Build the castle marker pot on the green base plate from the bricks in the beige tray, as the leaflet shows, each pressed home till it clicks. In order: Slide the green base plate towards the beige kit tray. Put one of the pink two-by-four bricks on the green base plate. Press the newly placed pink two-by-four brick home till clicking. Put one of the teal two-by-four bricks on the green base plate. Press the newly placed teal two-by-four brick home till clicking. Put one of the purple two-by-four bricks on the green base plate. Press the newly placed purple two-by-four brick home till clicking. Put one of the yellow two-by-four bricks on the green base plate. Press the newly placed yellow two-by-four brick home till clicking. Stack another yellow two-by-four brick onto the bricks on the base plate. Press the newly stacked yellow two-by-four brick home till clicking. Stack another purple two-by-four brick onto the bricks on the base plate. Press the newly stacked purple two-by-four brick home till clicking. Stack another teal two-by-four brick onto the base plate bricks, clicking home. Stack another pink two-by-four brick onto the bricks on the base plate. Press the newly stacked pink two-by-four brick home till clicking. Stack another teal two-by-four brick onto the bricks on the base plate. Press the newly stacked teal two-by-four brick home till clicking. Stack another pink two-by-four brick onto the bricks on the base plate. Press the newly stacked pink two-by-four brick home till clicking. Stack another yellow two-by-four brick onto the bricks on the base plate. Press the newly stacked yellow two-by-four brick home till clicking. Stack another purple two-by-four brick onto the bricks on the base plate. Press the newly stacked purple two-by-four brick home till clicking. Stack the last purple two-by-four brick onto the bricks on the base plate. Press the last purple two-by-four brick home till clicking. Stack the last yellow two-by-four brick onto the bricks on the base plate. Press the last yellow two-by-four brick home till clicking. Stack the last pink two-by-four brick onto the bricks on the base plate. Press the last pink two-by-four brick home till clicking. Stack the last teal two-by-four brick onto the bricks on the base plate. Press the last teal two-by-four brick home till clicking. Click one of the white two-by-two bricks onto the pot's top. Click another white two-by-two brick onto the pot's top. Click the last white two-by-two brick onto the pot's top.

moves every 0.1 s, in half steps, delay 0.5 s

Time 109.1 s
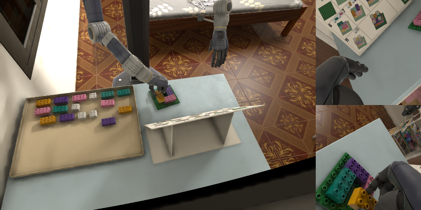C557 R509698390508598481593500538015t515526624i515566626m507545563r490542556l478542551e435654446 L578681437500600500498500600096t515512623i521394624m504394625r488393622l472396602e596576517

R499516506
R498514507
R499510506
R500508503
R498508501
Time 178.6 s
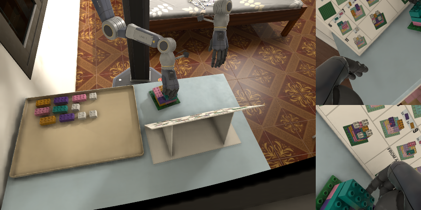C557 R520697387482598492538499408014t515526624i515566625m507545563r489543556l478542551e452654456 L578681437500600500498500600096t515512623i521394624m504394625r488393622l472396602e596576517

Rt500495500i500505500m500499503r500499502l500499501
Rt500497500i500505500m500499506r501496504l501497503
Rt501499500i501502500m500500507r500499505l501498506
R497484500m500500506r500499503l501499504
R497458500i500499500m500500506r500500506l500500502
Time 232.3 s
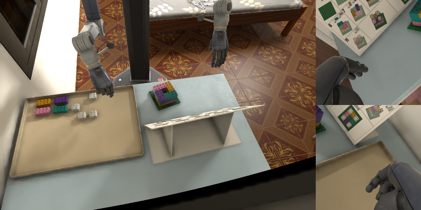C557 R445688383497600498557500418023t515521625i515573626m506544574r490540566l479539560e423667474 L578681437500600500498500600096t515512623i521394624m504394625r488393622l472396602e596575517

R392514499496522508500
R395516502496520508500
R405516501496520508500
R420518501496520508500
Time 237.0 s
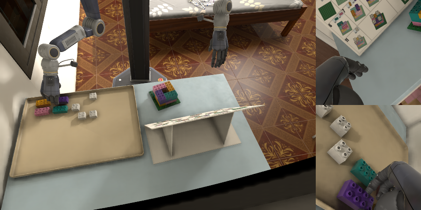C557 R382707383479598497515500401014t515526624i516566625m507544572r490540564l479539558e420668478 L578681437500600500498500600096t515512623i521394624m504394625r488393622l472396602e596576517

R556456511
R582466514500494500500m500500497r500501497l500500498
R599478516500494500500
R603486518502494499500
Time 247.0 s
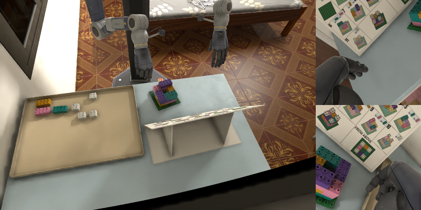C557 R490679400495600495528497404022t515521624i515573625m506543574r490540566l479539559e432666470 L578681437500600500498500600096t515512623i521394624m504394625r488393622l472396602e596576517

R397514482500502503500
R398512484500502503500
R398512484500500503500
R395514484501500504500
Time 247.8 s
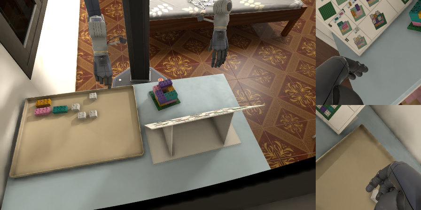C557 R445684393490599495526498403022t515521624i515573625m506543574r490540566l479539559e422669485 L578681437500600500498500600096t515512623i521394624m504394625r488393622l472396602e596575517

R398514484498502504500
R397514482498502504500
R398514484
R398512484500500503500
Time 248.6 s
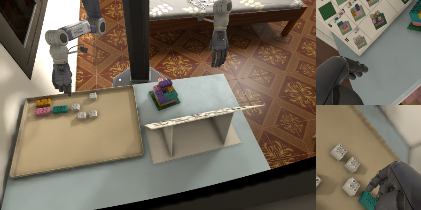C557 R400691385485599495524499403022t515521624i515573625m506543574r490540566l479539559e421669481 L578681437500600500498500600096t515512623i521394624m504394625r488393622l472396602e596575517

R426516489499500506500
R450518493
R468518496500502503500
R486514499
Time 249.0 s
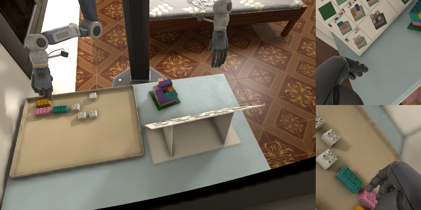C557 R377694382482598496523500403022t515521624i515573625m506543574r490540566l479539559e417667471 L578681437500600500498500600096t515512623i521394624m504394625r488393622l472396602e596575517

R496508501
R500506503
R500506503
hold
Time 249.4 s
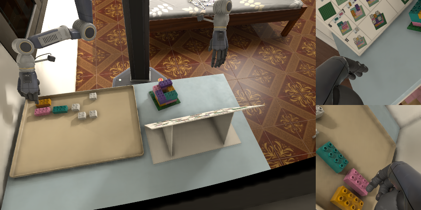C557 R363698379480598496523501403022t515521624i515573625m506543574r490540566l479539559e412664464 L578681437500600500498500600096t515512623i521394624m504394625r488393622l472396602e596575517

hold
hold
hold
R501500502
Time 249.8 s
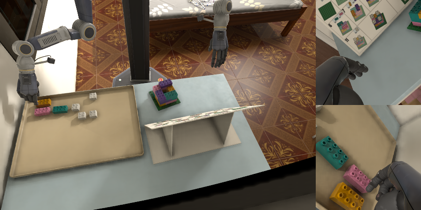C557 R362700379479598496522501402022t515521624i515573625m506543574r490540566l479539559e411664464 L578681437500600500498500600096t515512623i521394624m504394625r488393622l472396602e596575517

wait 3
R498512501
R497524500
R498526501
R498522501
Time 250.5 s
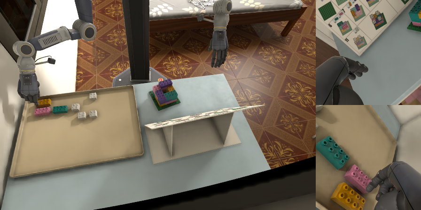C557 R362700379479598496522501402022t515521624i515573625m506543574r490540566l479539559e411664464 L578681437500600500498500600096t515512623i521394624m504394625r488393622l472396602e596575517

R498516501
R500510503
hold
R500500500
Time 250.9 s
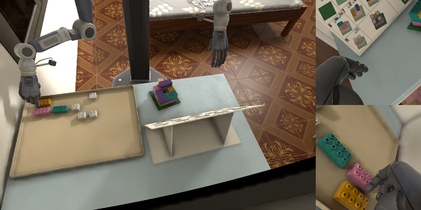C557 R362704379479598496522501402022t515521624i515573625m506543574r490540566l479539559e411664464 L578681437500600500498500600096t515512623i521394624m504394625r488393622l472396602e596575517

hold
hold
Rt500504500i500495500
hold
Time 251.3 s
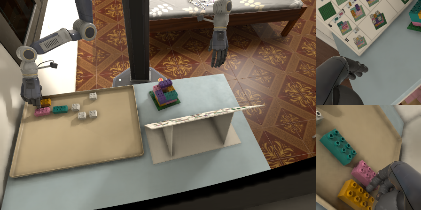C557 R362707379479598496522501402022t515521624i515573625m506543574r490540566l479539559e412664465 L578681437500600500498500600096t515512623i521394624m504394625r488393622l472396602e596575517

Rt500504500i500494500
Rt500504500i500494500
Rt500499500i500499500
Rt501512497i502488496m500501499r500500499l500500499
Rt502524492i504476491m500500497r500500497l501500497
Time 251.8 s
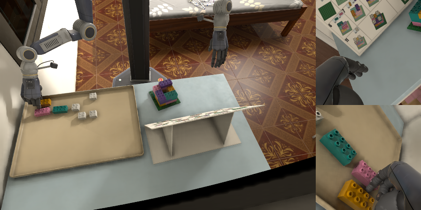C557 R362707379479598496522501402022t515521624i515573625m506543574r490540566l479539559e412664464 L578681437500600500498500600096t515512623i521394624m504394625r488393622l472396602e596575517

Rt503534487i505468486
R500496503m500500497r500500497
R500482503i504469487m500500497r500500497l501501497
R504466502499498498500m500500497
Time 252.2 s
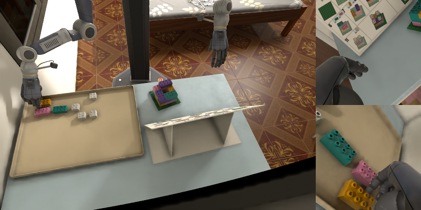C557 R362707379479598496522501402017t515524625i515568626m506543574r490540566l479539559e412664464 L578681437500600500498500600096t515512623i521394624m504394625r488393622l472396602e596575517

R523454502t506531488m500500497r500500497
R548450504500498500500m500500497r500500497l500500498
R578460505500496500500
R598470504500496500500m500500497r500501497l500500498
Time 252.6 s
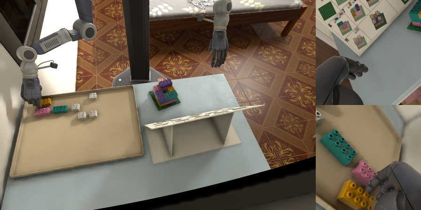C557 R362707379479598496522501402013t514527624i517566625m506543571r490540563l479539557e412664465 L578681437500600500498500600096t515512623i521394624m504394625r488393622l472396602e596575517

R607480507500496500500
R609486505500496500500
R609488505t505531488m500501498r499501499l500501499
R607486507502496499500
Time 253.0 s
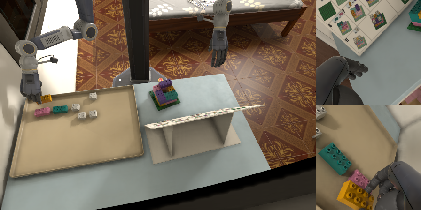C557 R367698379480598495523500403013t514527624i517567625m506543567r490540560l479540554e413665466 L578681437500600501498499600096t515512623i521394624m504394625r488393622l472396602e596575517

R607488507
R609488505499496498500t505531488m500501499r500502499l500501499
R609488505499496498500
R609488508502496499500
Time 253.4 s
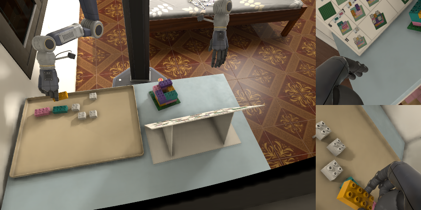C557 R390693380479598494526500404013t515527624i517567625m506543564r491541557l479540552e419667474 L578681437500600501498499600096t515512623i521394624m504394625r488393622l472396602e596575517

R609486508502496499500
R607486507500496500500
R609488505500496500500
R609488505499496498500
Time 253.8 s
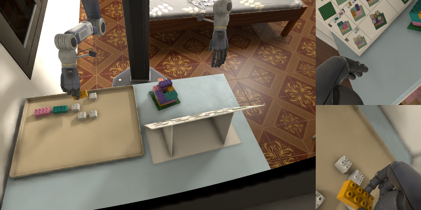C557 R414690380480598494529500404014t515527624i517567625m506545563r490542556l478541551e422668478 L578681437500600501498499600096t515512623i521394624m504394625r488393622l472396602e596576517

R607486507499496498500
R607486507500496500500
R607488507500496500500
R607488507500496500500t505532488
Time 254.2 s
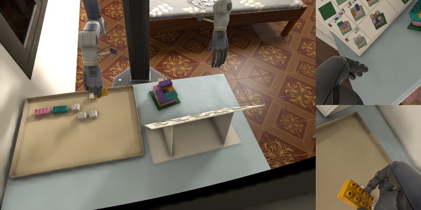C557 R439688381480598494531500405014t516527624i517567625m506545562r490543556l478542551e424668477 L578681437500600500498500600096t515512623i521394624m504394625r488393622l472396602e596576517

R607486507502496499500e546480464
R607486507500496497500
R607488507499496498500
R604488506499496498500
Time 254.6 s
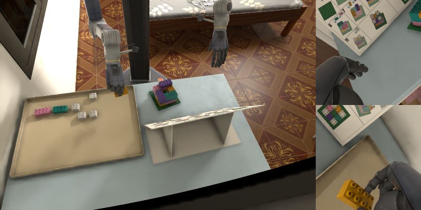C557 R463685382480598493534500406014t516527624i517567625m506545562r490543556l478542551e428666471 L578681437500600500498500600096t515512623i521394624m504394625r488393622l472396602e596576517

R595490507499496498500
R580496506500496500500
R558502504500496500500
R537506503
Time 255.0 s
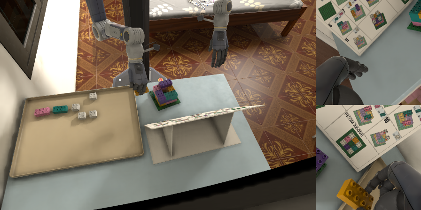C557 R487683382481598493537501407014t517527624i517567625m506545562r490543556l478542551e437662462 L578681437500600500498500600096t515512623i521394624m504394625r488393622l472396602e596576517

R515508503
R503506503
R497506503
R498504501
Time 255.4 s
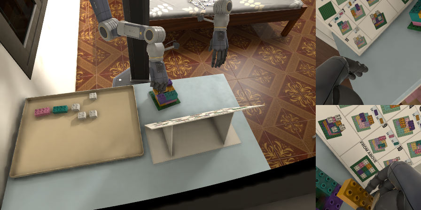C557 R508681383480598492539501408014t517527624i517567625m506545562r490543556l478542551e448655455 L578681437500600500498499600096t515512623i521394624m504394625r488393622l472396602e596576517

R498502501
hold
R497500503
hold
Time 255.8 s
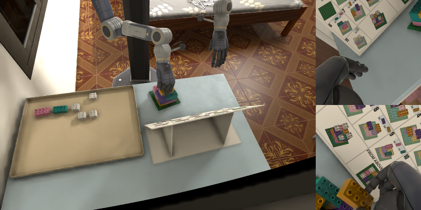C557 R514683383481598492540501408014t517527624i517567625m506545562r490543556l478542551e451654455 L578681437500600500498500600096t515512623i521394624m504394625r488393622l472396602e596576517

hold
R498498501
R498500501
R497510503
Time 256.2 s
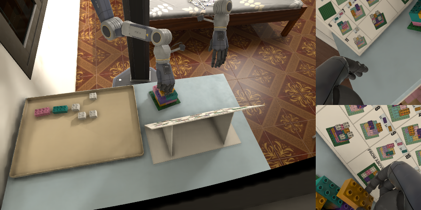C557 R514684383481598492540500408014t517527624i517567625m506545562r490543556l478542551e450654455 L578681437500600500498500600096t515512623i521394624m504394625r488393622l472396602e596576517

R496522501500500503500
R496528501
R497526503500500500500
R497520503
R498512501
R498512501
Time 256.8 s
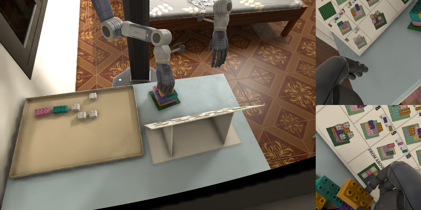C557 R514685383481598492540500408014t517527624i517567625m506545562r490543556l478542551e450654455 L578681437500600500498500600096t515512623i521394624m504394625r488393622l472396602e596576517

R497516503
R497524503
R497530503
R497528503t502531488
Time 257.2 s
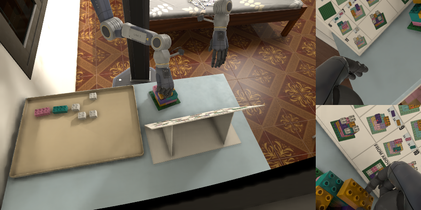C557 R513691383480598492540501408014t517527624i517567625m506545562r490543556l478542551e449655456 L578681437500600500498500600096t515512623i521394624m504394625r488393622l472396602e596576517

R497526503
R497520503
R497512503
R495508504
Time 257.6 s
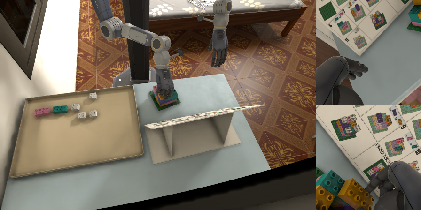C557 R513692383480598491540500408014t516527624i517566625m506545562r490543556l478542551e449655456 L578681437500600500498500600096t515512623i521394624m504394625r488393622l472396602e596576517

R497506503
R497504503
hold
hold
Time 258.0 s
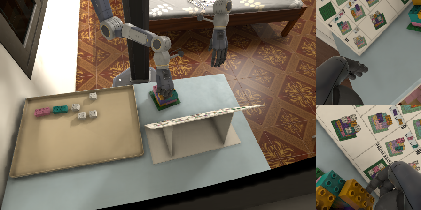C557 R513692383480598491540500408015t515526624i516566625m506545562r490543556l478542551e449655456 L578681437500600500498500600096t515512623i521394624m504394625r488393622l472396602e596576517

Rt502524492i503476491
Rt500508498i500491498
Rt500499500i500501500
Rt500498500i500502500
